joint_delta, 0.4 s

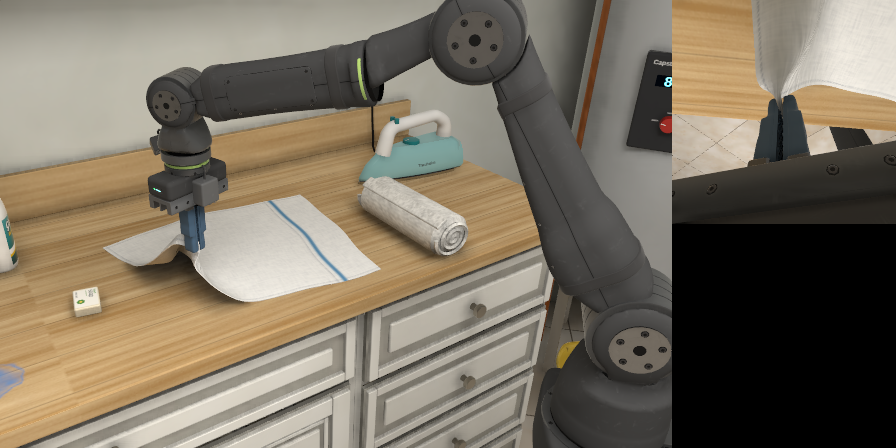R joints 5 38 64 0 78 20, 641 -52 128, 1 0 -100, -41 -91 0, 3. Camera 271 727 595, 17 -87 -46, -98 -20 1

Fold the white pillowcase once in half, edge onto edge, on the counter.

R586411595502494332497
